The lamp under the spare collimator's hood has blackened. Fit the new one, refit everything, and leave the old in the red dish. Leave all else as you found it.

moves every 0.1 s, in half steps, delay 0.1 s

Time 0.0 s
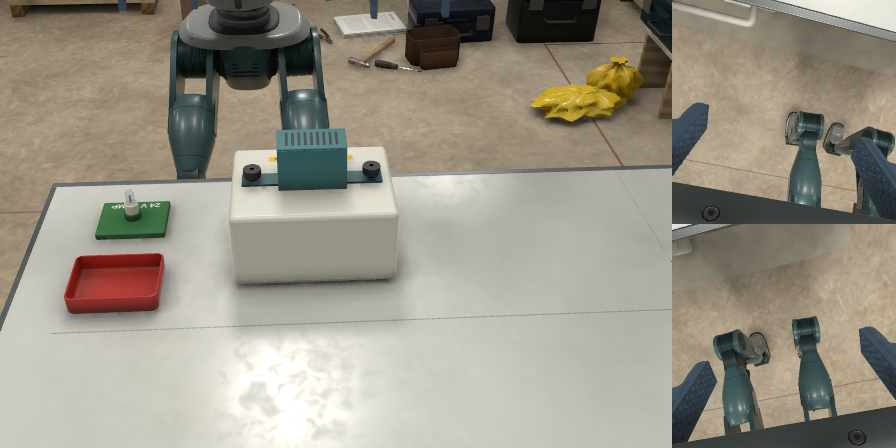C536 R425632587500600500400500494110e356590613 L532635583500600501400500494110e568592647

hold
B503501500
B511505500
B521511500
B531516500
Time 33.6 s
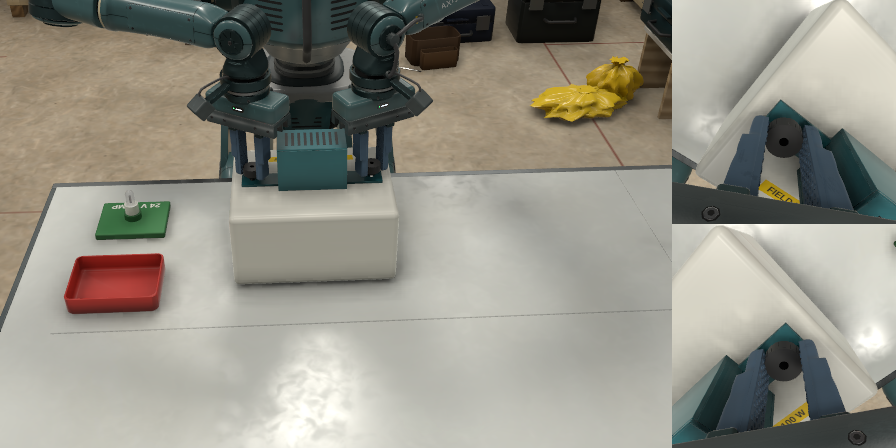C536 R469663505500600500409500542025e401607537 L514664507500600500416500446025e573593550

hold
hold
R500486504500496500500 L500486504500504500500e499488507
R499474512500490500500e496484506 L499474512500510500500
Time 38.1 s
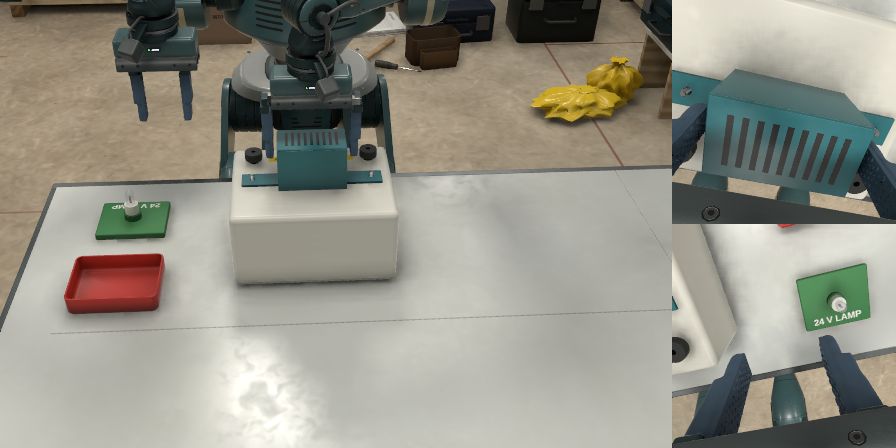C536 R437647517500600500400500495053e375606555 L492658506500600500400500494110e556594544

hold
hold
L500498500500500500484
hold
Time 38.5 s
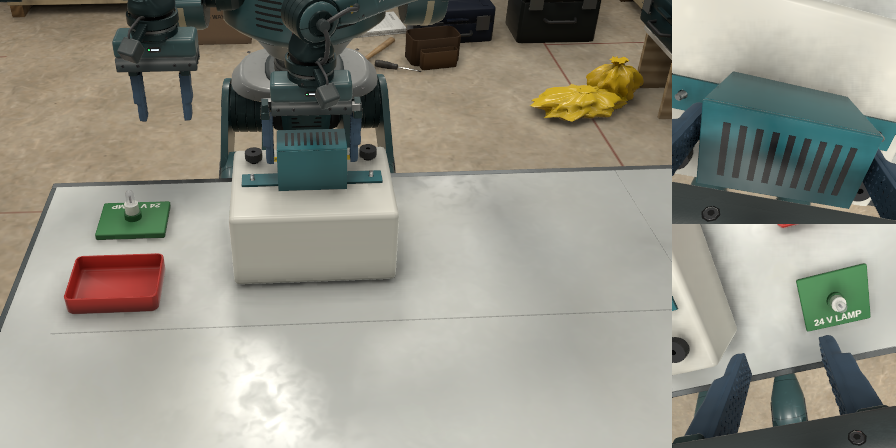C536 R437647517500600500400500495053e375606555 L492659506500600500400500494110e556594544

L500500500
hold
hold
L500500500500500500493
L500500500500500500504
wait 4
L500486500e498488505
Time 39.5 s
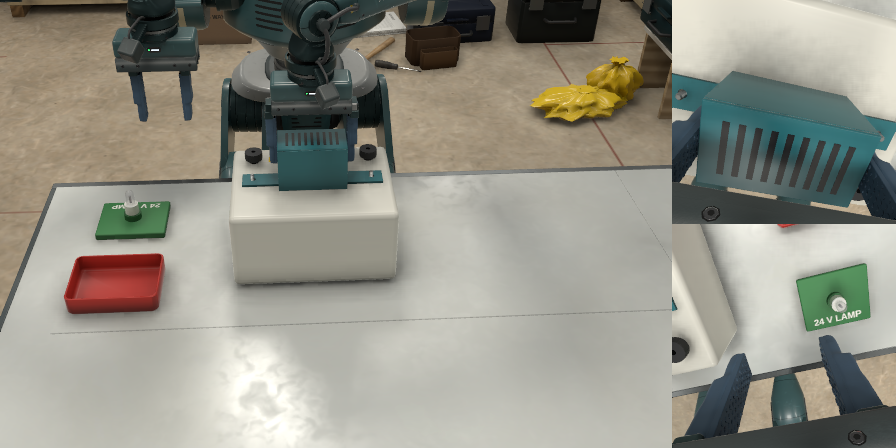C536 R437647517500600500400500495053e375606555 L492659506500600500400500495100e556594544

L500470500
L500452500
R504500500 L501440502
R526500494 L514430502
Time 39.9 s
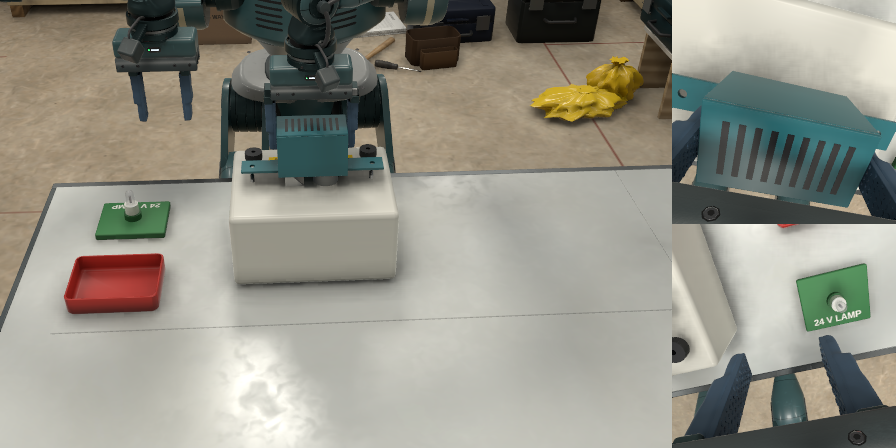C536 R438647517500600500400500495053e375606555 L492649506500600500400500495100e556590546

R550502489 L533430504e524472522
R577504485 L566456508e553478528
R594504483 L590486512e578492529
R602504482 L600498514e586502532
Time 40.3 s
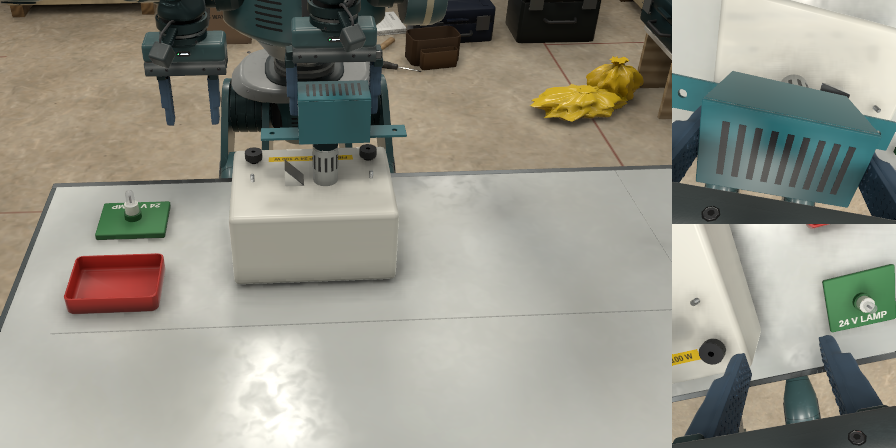C536 R453647514500600500400500495053e387603546 L505640508500600500400500495100e567586551

R601504480 L602500513e584506535
R600504481 L600500514e578510538
R600504481 L602500513e575512541
R594504483 L600498514e572516543
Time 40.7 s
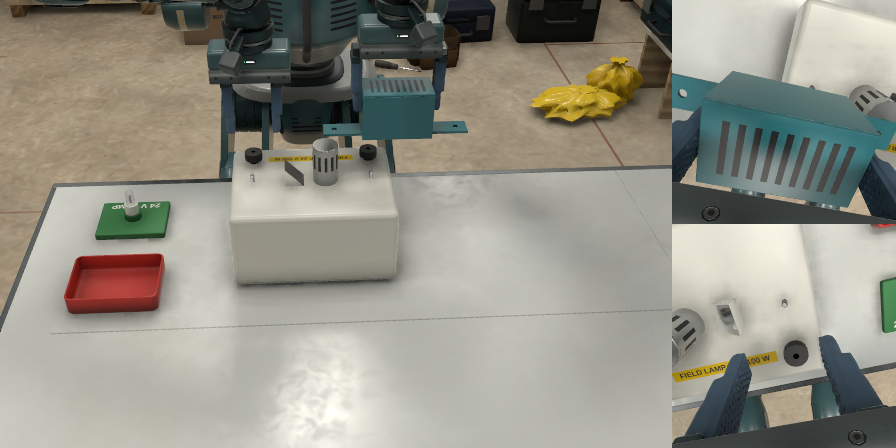C536 R475648509500600501400500495053e407601537 L528640511500600500400500495100e585588560

R583504484 L597498513e566518546
R563502487 L592500511e557518544
R542502491 L583498511e549518541
R522502496 L564498509e535514532
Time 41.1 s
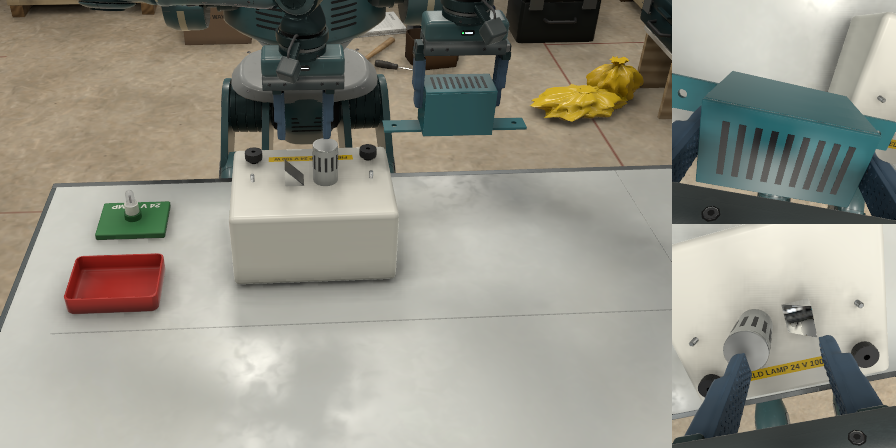C536 R490649506500600500400500495053e421601534 L548640514500600500400500495100e598592570

R506500499 L543498506
L521500503
hold
hold
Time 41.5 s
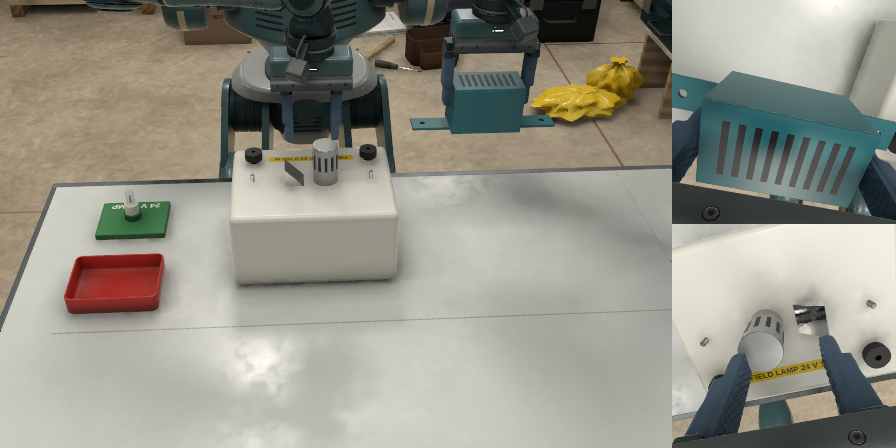C536 R491649506500600500400500495053e422601534 L554640515500600500400500495100e601594573

hold
L500498500
R503502501
R516510501
R527518500
R522530500
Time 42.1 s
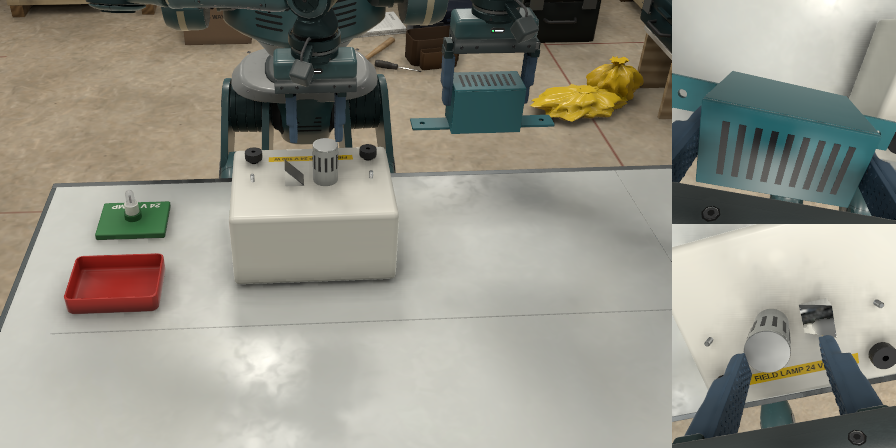C536 R494651506500600500400500495053e425602533 L554640515500600500400500495100e601594573

R513540500
R504534500
R500524500
R500510500499498498500
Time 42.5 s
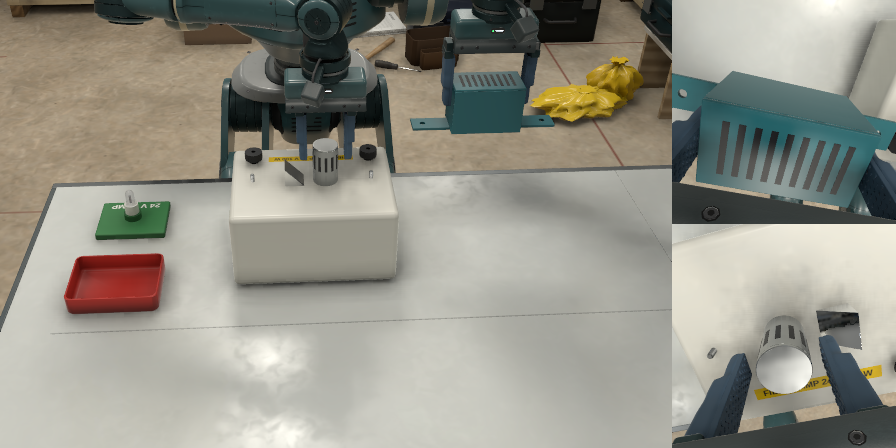C536 R496658506500600500400500495053e426605532 L554640515500600500400500495100e601594573

R500504500
R500500500500500500500
R500500500500500500478
R500500500500500500500
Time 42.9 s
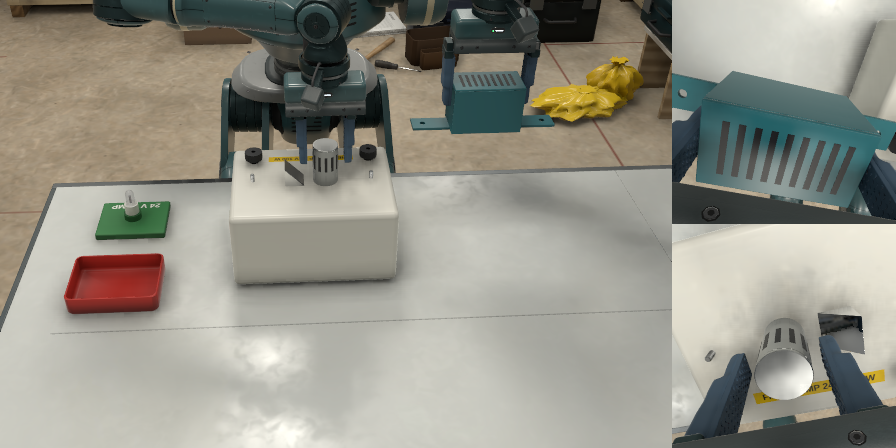C536 R496658506500600500400500494051e426606532 L554640515500600500400500495100e601594573

hold
hold
hold
hold
R500500500500500500494
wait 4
R498482501
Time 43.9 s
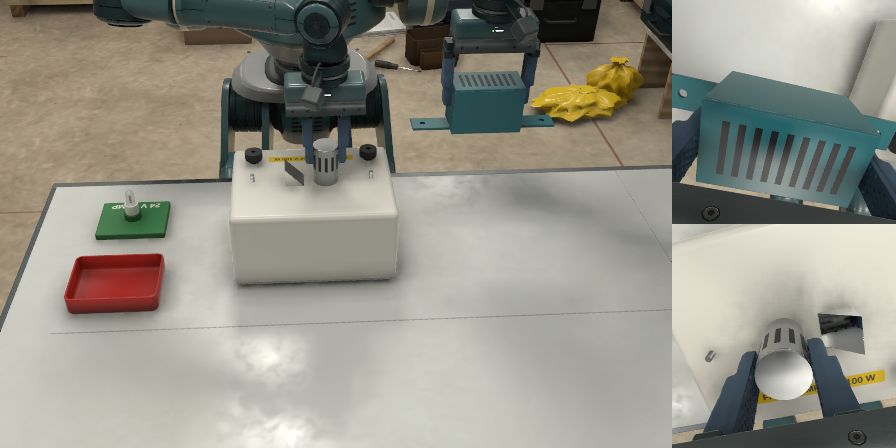C536 R496658506500600500400500494036e426606532 L554640515500600500400500495100e601594573

R498462501
R500440500
R502428495e512464512
R502440468e527472509
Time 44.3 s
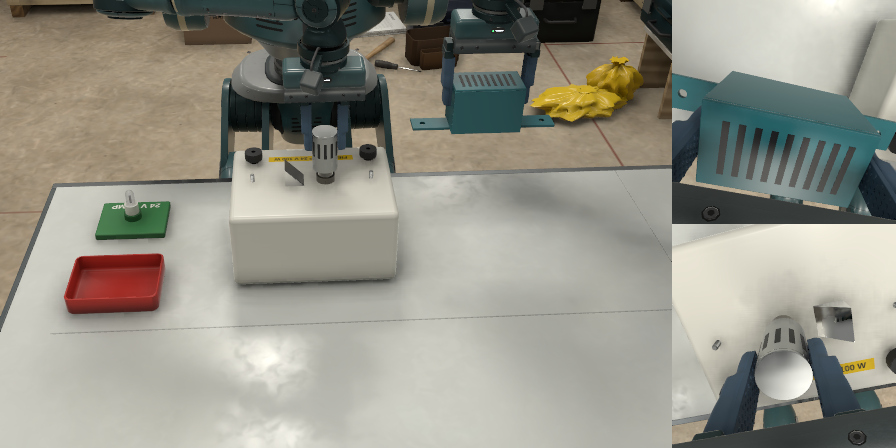C536 R496649506500600500400500494036e427600534 L554640515500600500400500495100e601594573

R503468438e539490503
R504514434e535516494
R502552450
R500566473
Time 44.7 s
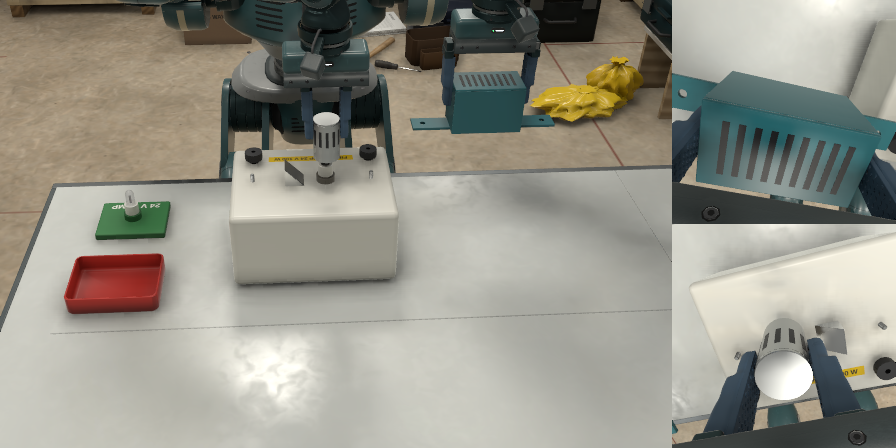C536 R496646495500600500400500494036e434602533 L554640515500600500400500495100e601594573

R500562491
R500546500
R500528500
R500512500
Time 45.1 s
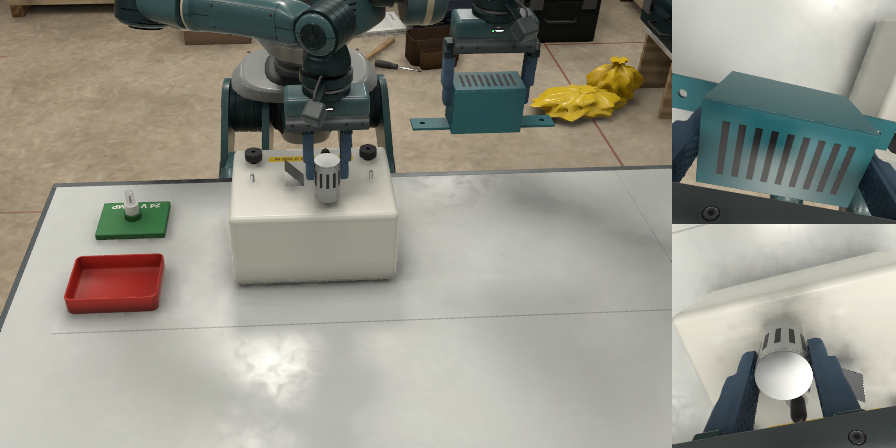C536 R496657492500600500400500494036e433607531 L554640515500600500400500495100e601594573

hold
hold
R501504502500500500517
hold
R500502500
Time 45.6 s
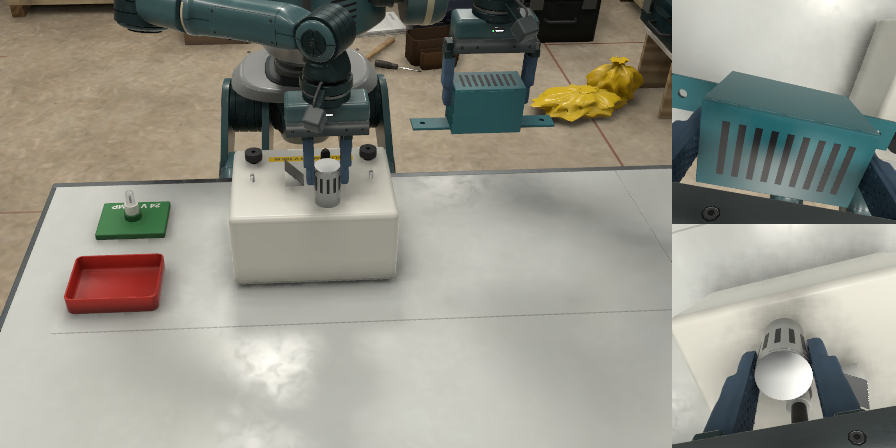C536 R497659492500600500400500494044e433608531 L554640515500600500400500495100e601594573

hold
R498490510
R497476526
R497468539
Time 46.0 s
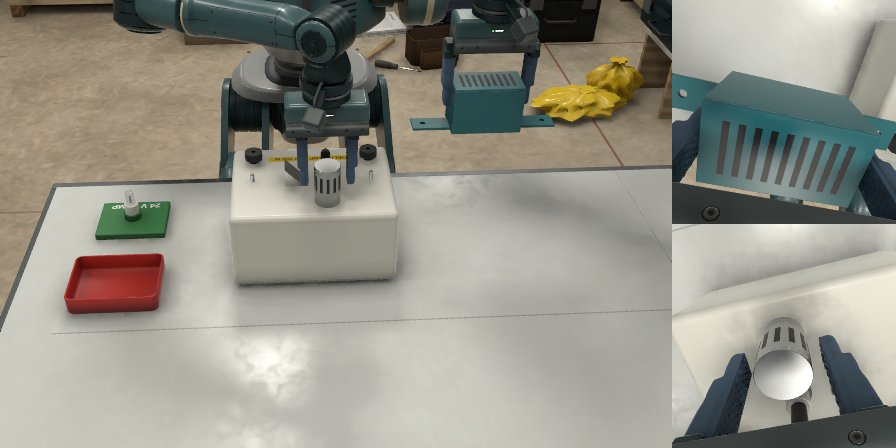C536 R496657494500600500400500494053e431606532 L554640514500600500400500495100e601594573

R498472550
R499480549500500500483
R499488540
R497496526
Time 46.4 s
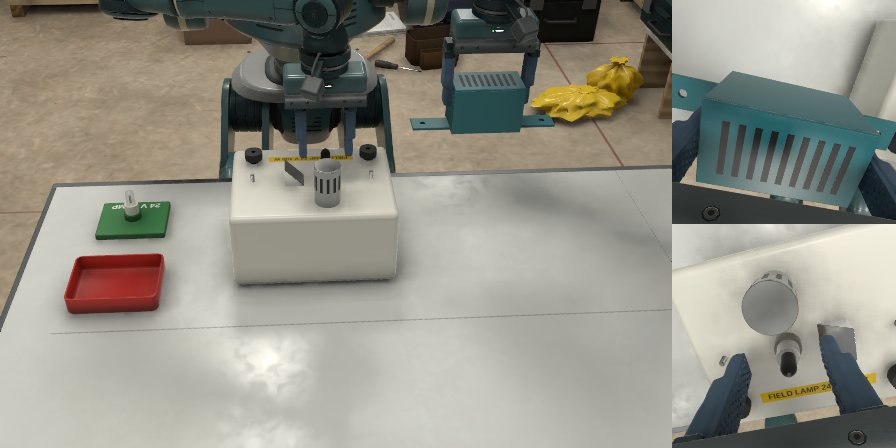C536 R496652504500600499400500494049e426603533 L554640515500600500400500495100e601594573

R499500512
hold
hold
hold
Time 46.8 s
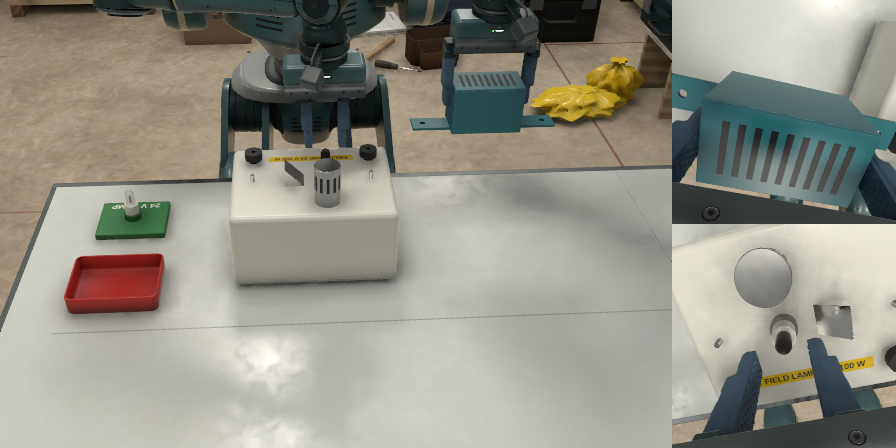C536 R496652506500600499400500494036e426602533 L554640515500600500400500495100e601594573

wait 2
R500518500
R499536498
R499544498
R499540498
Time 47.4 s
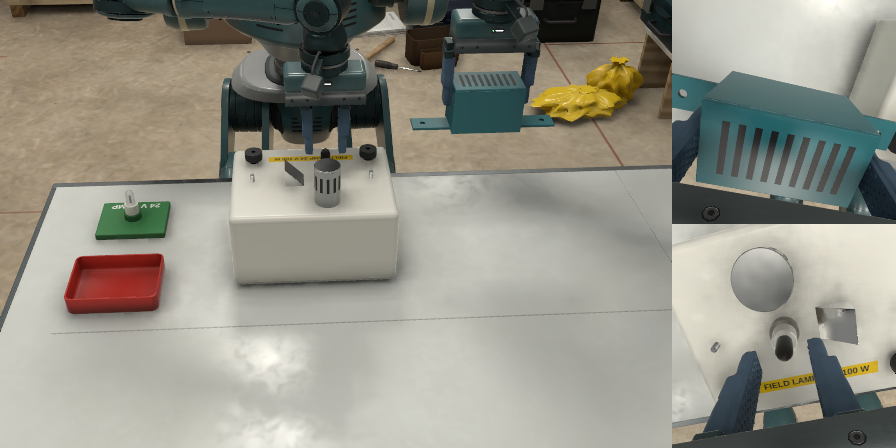C536 R496657506500600500400500494036e426605532 L554640515500600500400500495100e601594573

R500532500
R500522500
R500512500
hold
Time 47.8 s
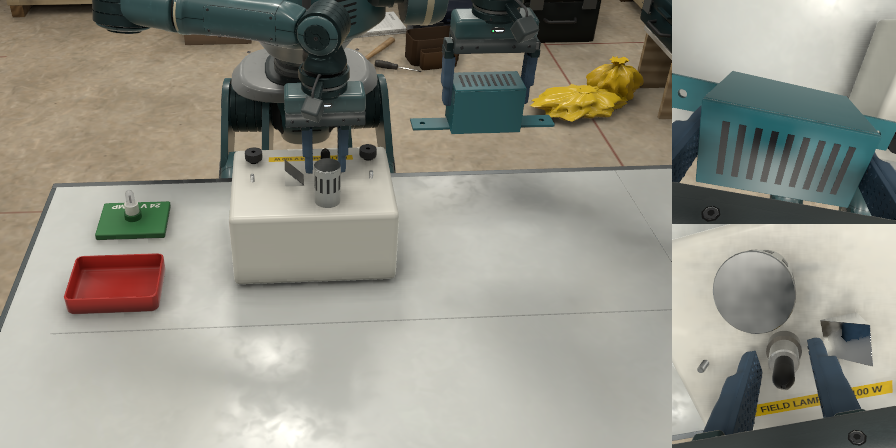C536 R496663506500600500400500494036e425608531 L554640515500600500400500495100e601594573

hold
R500500500501500502476
hold
hold
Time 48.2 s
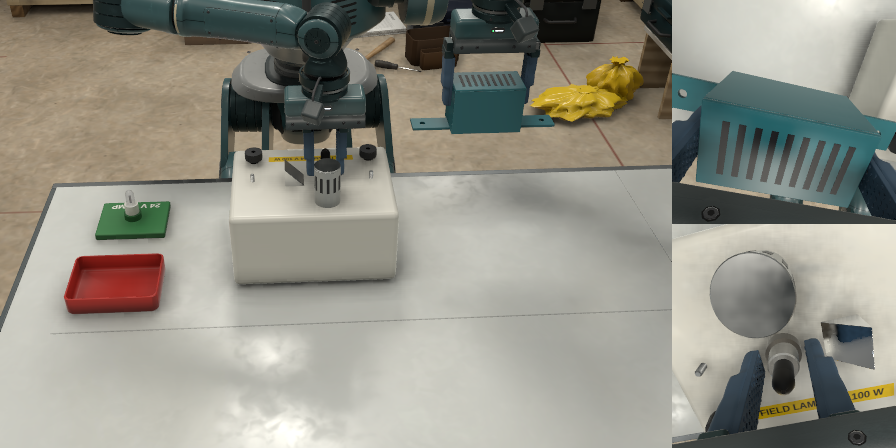C536 R496663506500600500400499494023e426608531 L554640515500600500400500495100e601594573

hold
hold
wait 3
R500488500e497490504
R500476500e498484505
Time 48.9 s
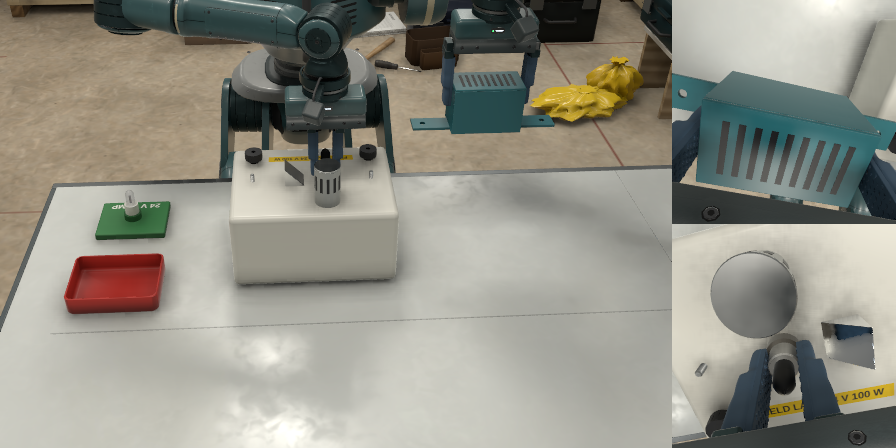C536 R496663506500600500400500494021e426608531 L554640514500600500400500495100e601594573

R500462500e501480506
R496464500e498482505
R471462492500504500500e478482506
R445460482500508500500e453486509
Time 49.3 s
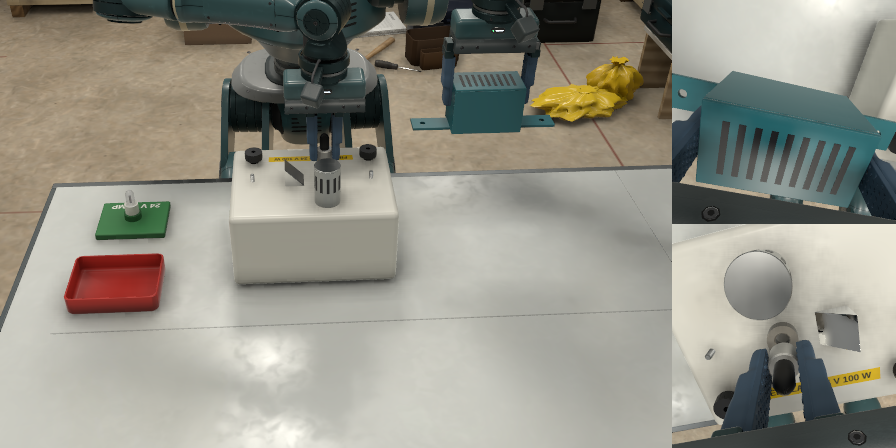C536 R493655505500600500400500495021e424603533 L554640515500600500400500495100e601594573

R422478476502510499500e436494511
R405496473502510499500e426500513
R399504471500512500500
R397504472498512501500
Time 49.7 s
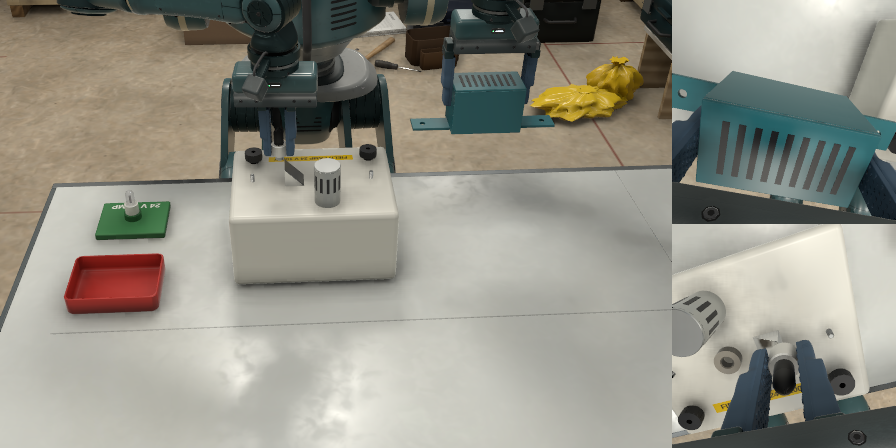C536 R474652500501600500400501503021e408603536 L554640515500600500400500495100e601594573

R399508471501512502500
R401514470501512502500
R404524467501512502500
R407538465500510500500
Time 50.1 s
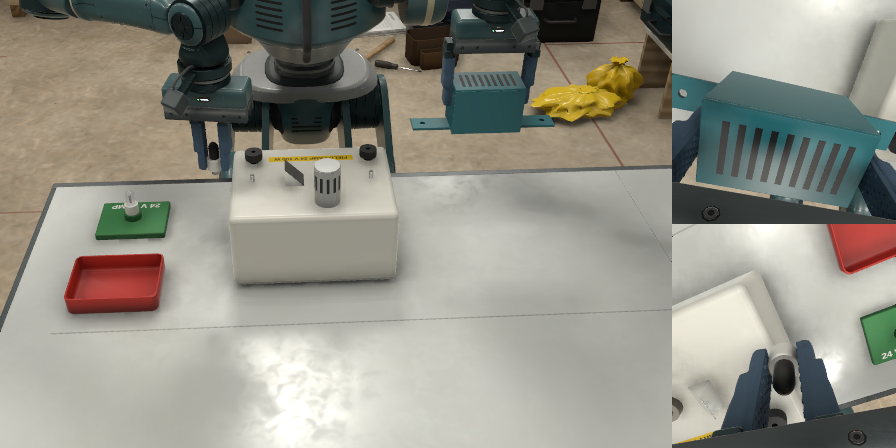C536 R452655493500600500401500512021e395607540 L554640515500600500400500495100e601594573

R416554463500510500500
R424562463498510501500
R431568462498510501500e478526509
R432570464498508501500
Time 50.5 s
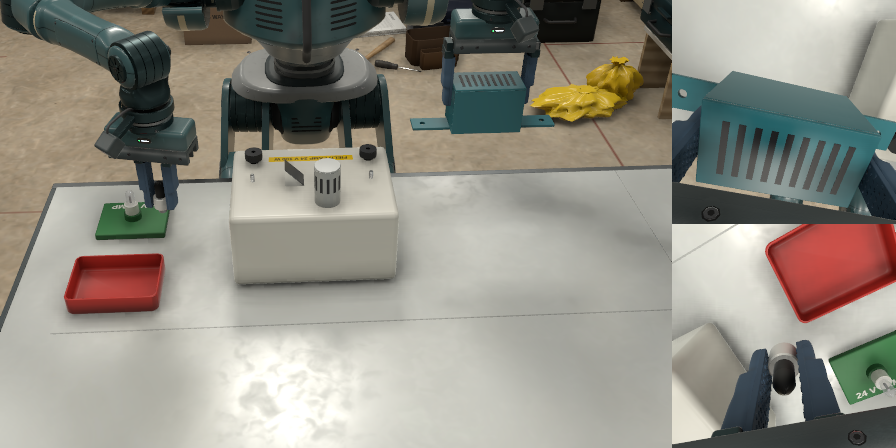C536 R435669485500600500402500520021e388614542 L554640515500600500400500495100e601594573

R437566466500508500500
R443562470500508500500
R457546476
R472530484498504501500
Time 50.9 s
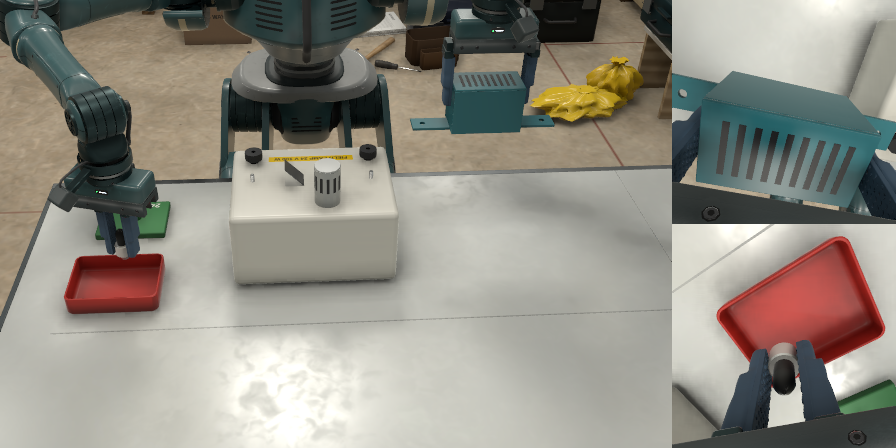C536 R423682478501600500403501525021e386620543 L554640514500600500400500495100e601594573

R486514494
R496504497
hold
hold
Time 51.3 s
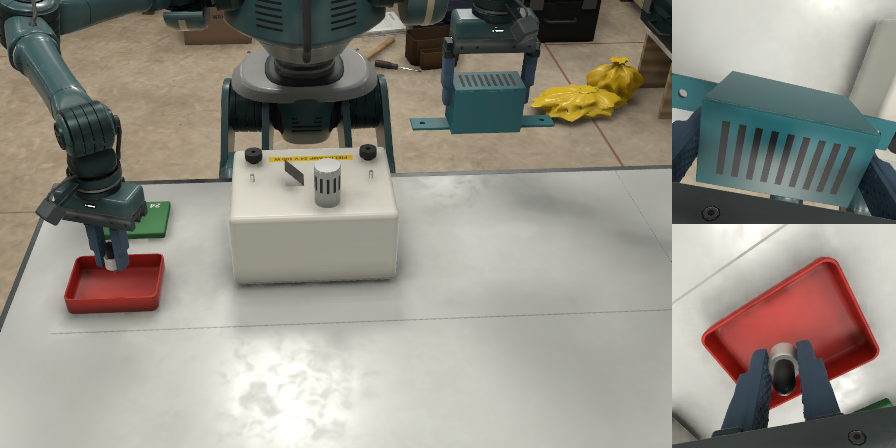C536 R421684477500600500403500526021e386621543 L554640515500600500400500495100e601594573

hold
hold
R500518500
R500538500
R498544501
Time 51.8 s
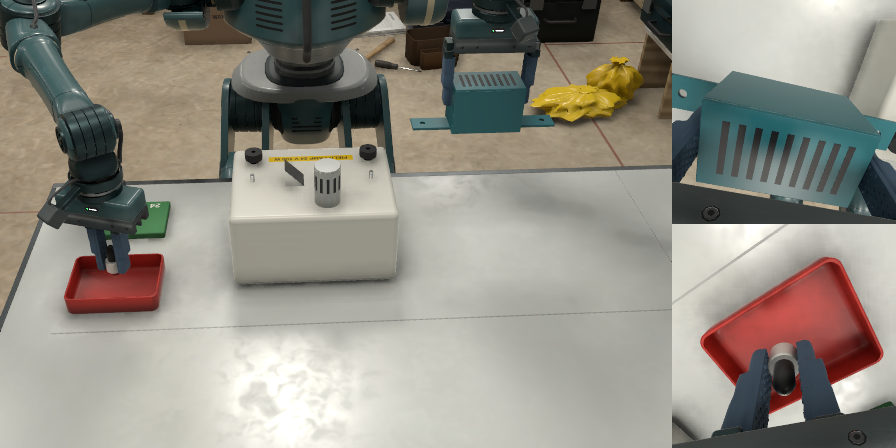C536 R421688477500600500403500526021e386623542 L554640515500600500400500495100e601594573

R500538500
R501528502
R500518500
R500508500
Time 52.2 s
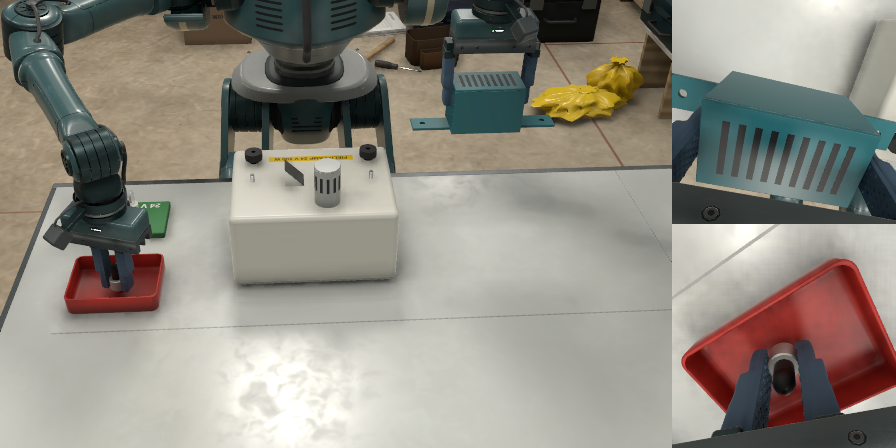C536 R421694477500600500403500526021e386626542 L554640515500600500400500495100e601594573

R500504500
hold
hold
R500500500
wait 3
R500500500500500500520
hold
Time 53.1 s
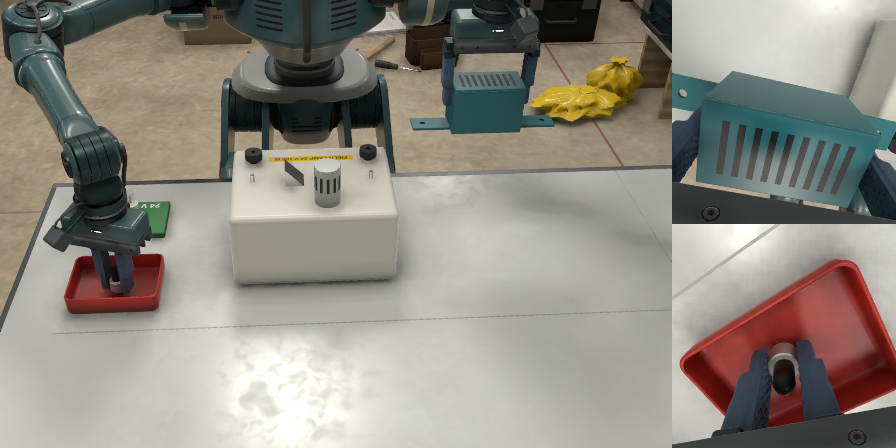C536 R421694477500600500403500526025e386626542 L554640515500600500400500495100e601594573

hold
hold
R500492500
R500470500
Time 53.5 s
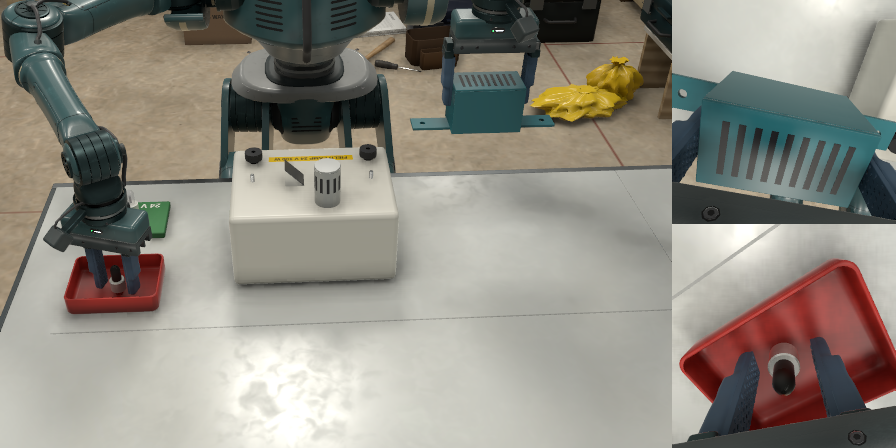C536 R421693477500600500403500526041e386625542 L554640515500600500400500495100e601594573

R498448510500498500500
R497436530500494500500
R496442555500488500500
R494464580500482500500
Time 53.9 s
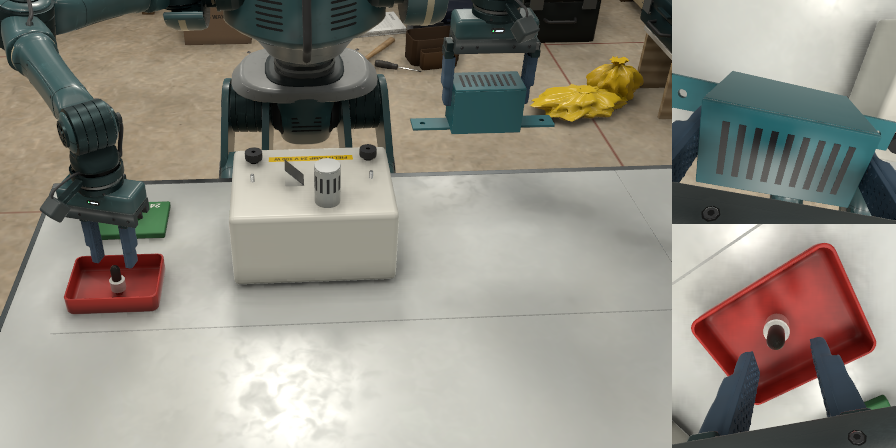C536 R420681484500600500402500521041e380620547 L554640515500600500400500495100e601594573

R494486598500478500497
R494494603503478501500
R494494603503478501500
R495494596502480499500e458500556
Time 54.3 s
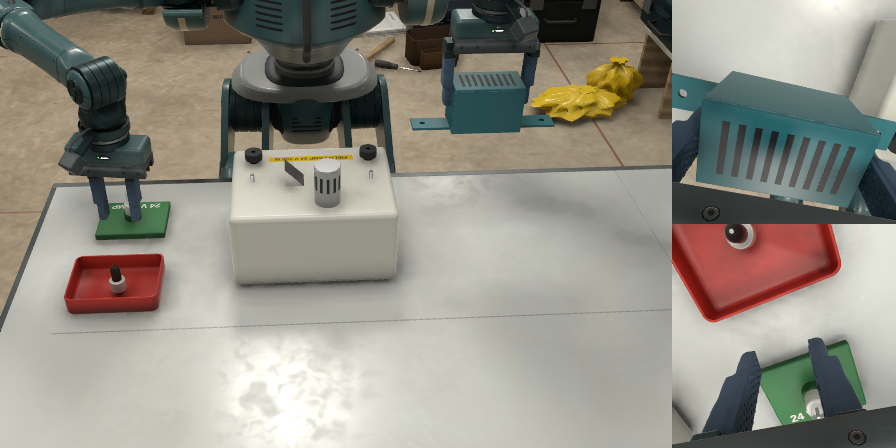C536 R419679506500600499400500505038e368620559 L554640515500600500400500495100e601594573

R495496582502482499500e466498550
R497498562502486499500
R497500539502492499500
hold
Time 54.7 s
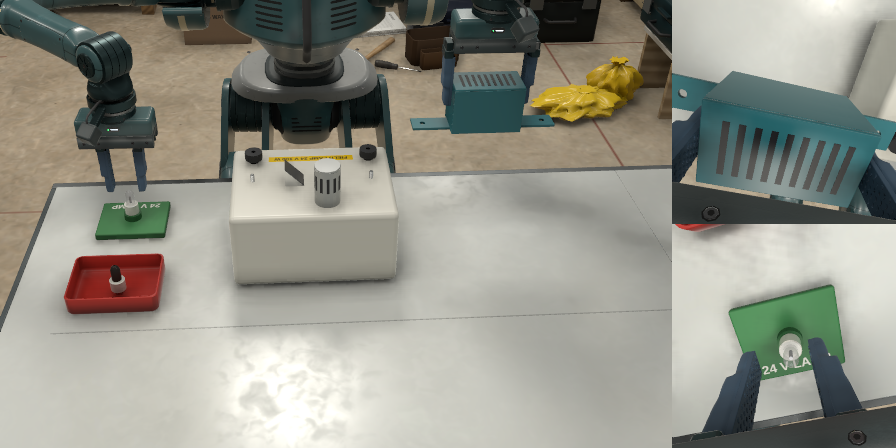C536 R418678519500600499400500495038e363620567 L554640515500600500400500495100e601594573

R500500504
hold
hold
R497518508
R495536513
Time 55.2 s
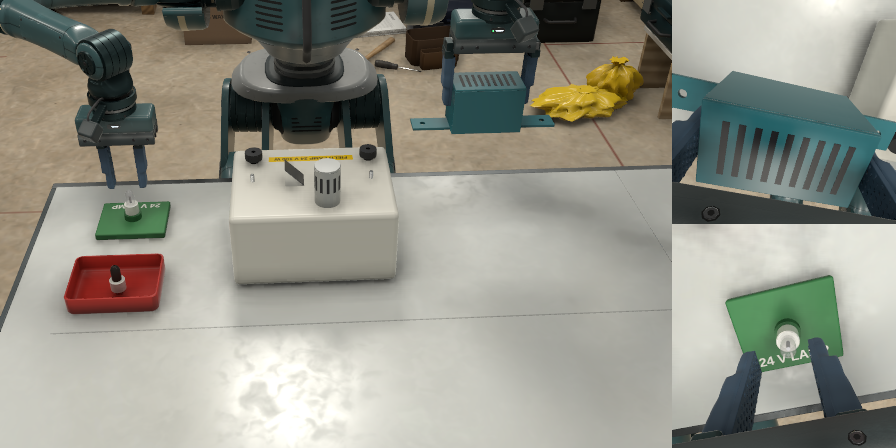C536 R418679520500600500400500494038e362621569 L554640515500600500400500495100e601594573

R496548511
R500550504
R501542502
R500528500
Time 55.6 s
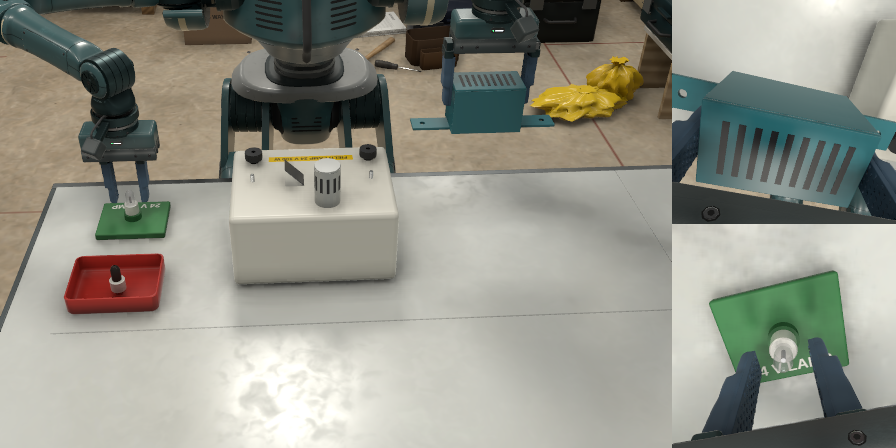C536 R418689522500600500400500494038e361624569 L554640515500600500400500495100e601594573

hold
R500502500
R500500500500500500475
hold
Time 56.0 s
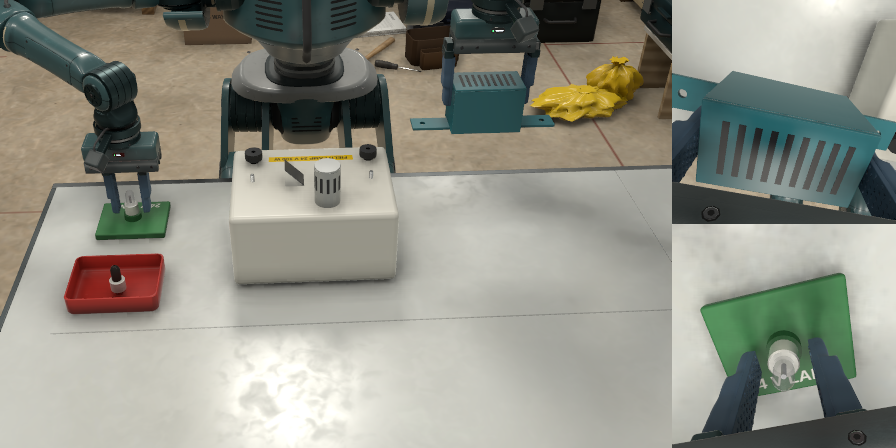C536 R418691522500600500400500494038e361624569 L554640515500600500400500495100e601594573

hold
hold
hold
hold
